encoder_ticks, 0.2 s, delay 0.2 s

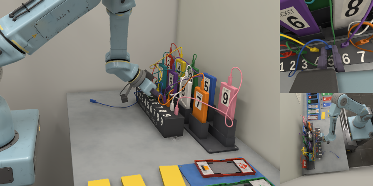R joints -2 49 34 119 -149 62 124, 599 206 885, 78 -1 -63, -1 -100 0, 14. Torso joints 521. Base. Camera 254 -732 1212, 27 91 -31, 96 -27 3
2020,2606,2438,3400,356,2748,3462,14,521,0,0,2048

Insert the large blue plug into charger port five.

2027,2605,2442,3398,368,2733,3459,0,521,0,0,2048
